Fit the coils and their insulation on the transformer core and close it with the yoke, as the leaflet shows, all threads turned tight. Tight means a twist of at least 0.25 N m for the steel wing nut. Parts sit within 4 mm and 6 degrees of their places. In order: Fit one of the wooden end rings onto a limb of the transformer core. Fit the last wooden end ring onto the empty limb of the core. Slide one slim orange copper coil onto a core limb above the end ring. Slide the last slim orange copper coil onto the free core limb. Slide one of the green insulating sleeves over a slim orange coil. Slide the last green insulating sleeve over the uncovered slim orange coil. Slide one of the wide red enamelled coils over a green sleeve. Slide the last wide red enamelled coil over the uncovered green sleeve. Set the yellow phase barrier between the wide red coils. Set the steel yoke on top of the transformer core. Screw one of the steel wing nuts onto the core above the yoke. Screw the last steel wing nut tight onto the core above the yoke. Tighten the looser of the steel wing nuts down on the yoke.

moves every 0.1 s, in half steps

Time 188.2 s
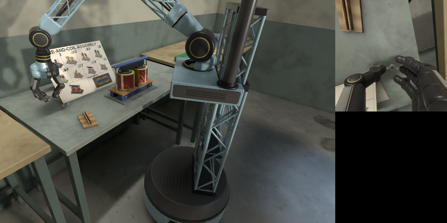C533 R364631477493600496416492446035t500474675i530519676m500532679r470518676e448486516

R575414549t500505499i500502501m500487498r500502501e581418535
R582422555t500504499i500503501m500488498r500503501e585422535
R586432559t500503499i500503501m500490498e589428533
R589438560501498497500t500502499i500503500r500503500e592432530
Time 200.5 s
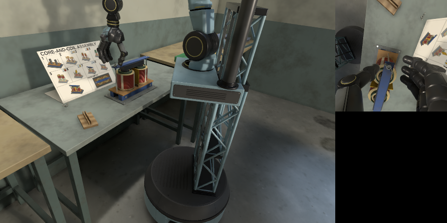C533 R434597523495600502408495540058t500457676i530538678m500538679r470538678e515442512

hold
R498500501t500501500
hold
hold
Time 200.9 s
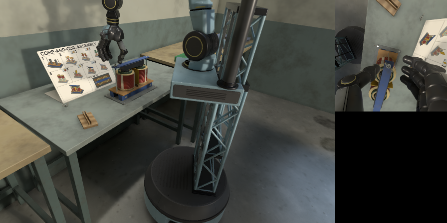C533 R434596523495600502408495540056t500459676i530538678m500538679r470538678e516441511

hold
hold
R499502503
hold
hold
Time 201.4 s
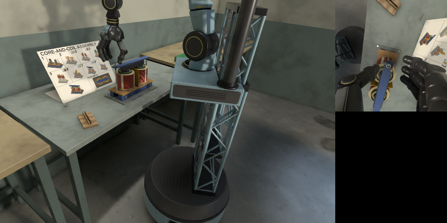C533 R434596524495600502408495540056t500459676i530538678m500538679r470538678e515442511

hold
hold
R491494496500494500500m500499499
R478488489500488500500t500504499i500499500m500497499r500499500
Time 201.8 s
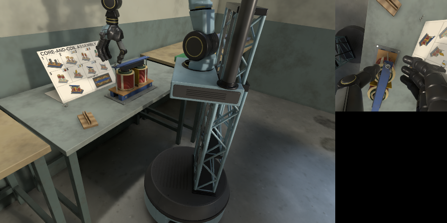C533 R432595523495600502407495537055t500459676i530538678m500538678r470538678e515442511

R458488479500480500500t500501500m500498499e483508515
R438492471500470500500t500502500m500499500
R416502462500462500500t500506499i500497500m500497500r500497500
R402514454501456502500t500500501i500501500m500501500r500501500
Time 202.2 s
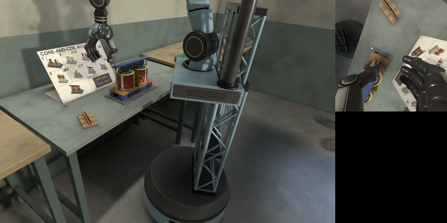C533 R418595516495600501401495514049t500463675i530537678m500535678r470536678e508445516

R399530453501454502500i500499500m500501500r500500501
R402540454499454503500
R406550456499454503500t500499500
R408556457499452503500
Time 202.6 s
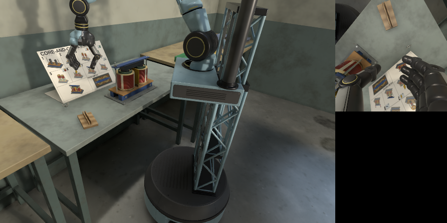C533 R397604507495600499402495480052t500461676i530537678m500537678r470537679e488455523

R412566460499452503500
R417572461499454503500
R425582464499454503500e408580527
R434588468499454503500e413584524
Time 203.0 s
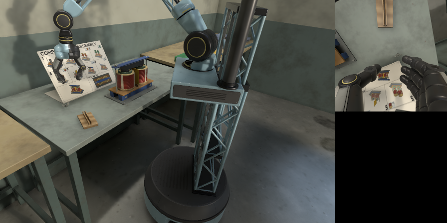C533 R380620498496600496415494448052t500461676i530537678m500537678r470537679e467471529

R445598476499454503500e421586520
R457600482500456504500e430584518
R471592488500464504500
R484578495499472503500
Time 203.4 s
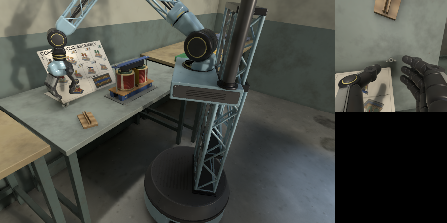C533 R372640495496600495434493426052t500461676i530537678m500537678r470537679e452488533

R492554497499482503500
R496530500501492502500
R500512500
R502506499500498500500
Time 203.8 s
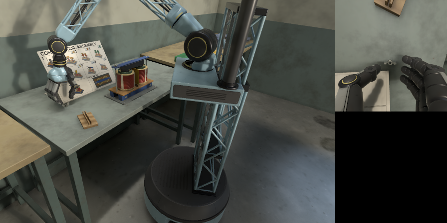C533 R371646495496600495438493422052t500461676i530537678m500537678r470537679e448494533

hold
hold
hold
hold
R501504502500502500500
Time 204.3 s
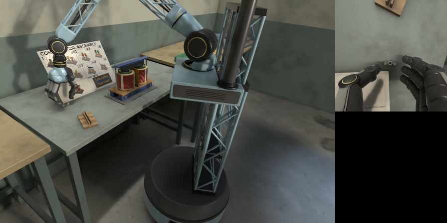C533 R371646495496600494439493421052t500461676i530537678m500537678r470537679e448495533

R503508501
R503518501501504502500
R502524499501504502500
R502526499
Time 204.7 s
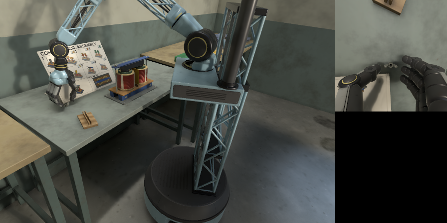C533 R371651495495600495437493423052t500461676i530537678m500537678r470537679e446496532

R501524502500502500500
R501516502
R500510500
hold
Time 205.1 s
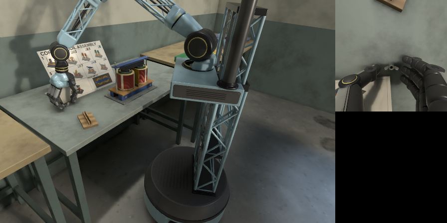C533 R371654495495600495436493423052t500461676i530537678m500537678r470537679e445498532

hold
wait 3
Rt500504500i500497501m500497501r500496500
Rt500507500i500494501m500494501r500492500
Rt500510500i500491500m500490500r500489499
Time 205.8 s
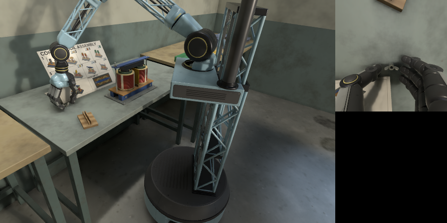C533 R371654495495600495436493423045t500465676i530533678m500533679r470532679e445498532

Rt500505500i500494500m500494500r500494500
Rt500505500i500494500m500494500r500494500
Rt500503499i500499499m500498499r500499499
Rt500510497i500496498m500494498r500495498
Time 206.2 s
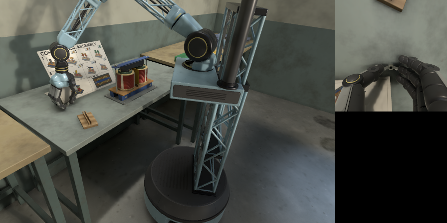C533 R371654495495600495436493423037t500469676i530527678m500529678r470526678e445498532

Rt500517494i500493497m500491497r500493497
R500496500t500518494i500492498m500489497r500492498
R502490499t500516495i500493499m500486497
R504472503m500482496r500496500
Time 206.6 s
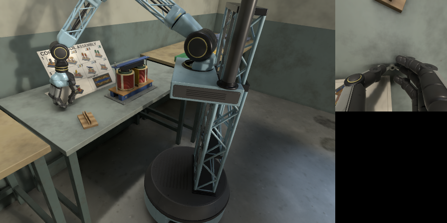C533 R372653495495600495436493423034t500476674i530519676m500534679r470518675e445497532

R508450507t500511497m500480495
R516426514t500508498m500484496
R528408524t500506499i500501501r500501501e558438526
R542402534t500505499i500502501m500486497r500502501
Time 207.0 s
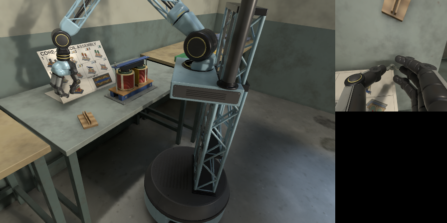C533 R376636499495600495436493423035t500475675i530519676m500533679r470517676e454487534

R553404547t500503499i500503501m500487497r500503501
R564412555t500503500i500503501m500489498r500503501
R572420562t500502500i500503501r500503501
R579428567i500503501m500490498
